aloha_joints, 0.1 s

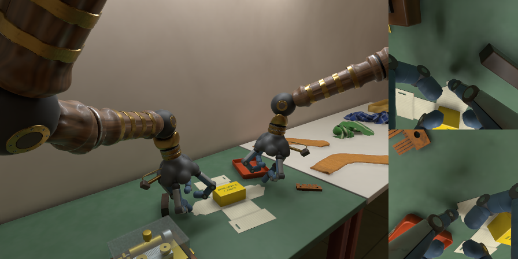R joints 23 55 -108 71 66 -55 -36, 635 15 30, -1 21 -98, -4 98 21, 14, tips 0 0 179, 35 0 132, 0 34 132, -34 0 132. L joints 81 45 -114 93 54 -72 -77, 513 310 31, -5 -21 -98, 21 95 -22, 15, tips 0 0 179, 34 0 132, 0 -35 133, -34 0 132. Torso joints 595. Base. Camera -136 342 496, 95 -9 -31, -11 -99 -5
[1.411, 0.783, -1.995, 1.623, 0.944, -1.256, -1.342, 0.08, 0.000, 0.000, 0.179, 0.034, 0.000, 0.132, 0.000, -0.035, 0.133, -0.034, 0.000, 0.132, 0.407, 0.953, -1.883, 1.244, 1.159, -0.959, -0.621, 0.07, 0.000, 0.000, 0.179, 0.035, 0.000, 0.132, 0.000, 0.034, 0.132, -0.034, 0.000, 0.132, 0.595, 0.000, 0.000, 0.000]

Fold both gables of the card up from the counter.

[1.409, 0.782, -1.995, 1.621, 0.942, -1.255, -1.341, 0.08, 0.000, 0.000, 0.179, 0.034, 0.000, 0.132, 0.000, -0.035, 0.133, -0.034, 0.000, 0.132, 0.405, 0.952, -1.882, 1.241, 1.159, -0.957, -0.623, 0.07, 0.000, 0.001, 0.179, 0.035, 0.000, 0.132, 0.000, 0.034, 0.133, -0.034, 0.000, 0.132, 0.595, 0.000, 0.000, -0.001]
